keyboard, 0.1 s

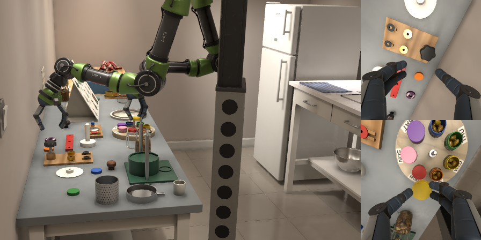R -190 553 1955, 1 100 0, 77 -1 64, 32, tips 0 -24 144, 12 25 146, -12 25 146. L -497 523 1683, 2 100 1, -88 2 -47, 58, tips 0 39 145, 12 -36 147, -12 -37 147. Base. Camera 665, 1 28 96, 100 -3 0

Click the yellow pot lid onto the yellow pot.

R> d9 f5 w19 e4 x15
